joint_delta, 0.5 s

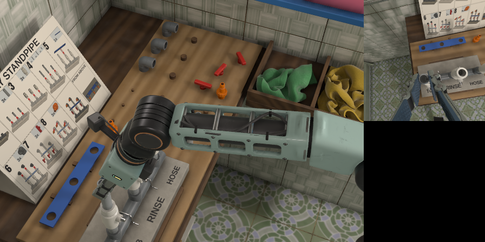R joints -27 10 0 87 -4 58 8, 542 247 294, 41 14 -90, 35 -94 1, 20. Torso joints 212. Base. Camera 83 552 1156, 40 -48 -78, -77 -64 0

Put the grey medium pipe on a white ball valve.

R500499500502500499500520 B500500500
